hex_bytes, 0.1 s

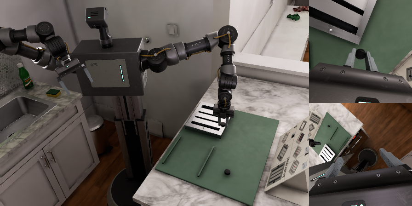R -422 674 1099, 35 90 -26, -88 22 -43, 110. L 286 1056 1188, 0 100 0, 94 0 -35, 28. Base. Camera 1184, -6 59 80, 100 10 0

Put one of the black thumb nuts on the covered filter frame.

8008008008008008000008407D88437FE7FE7CEFF7800800800
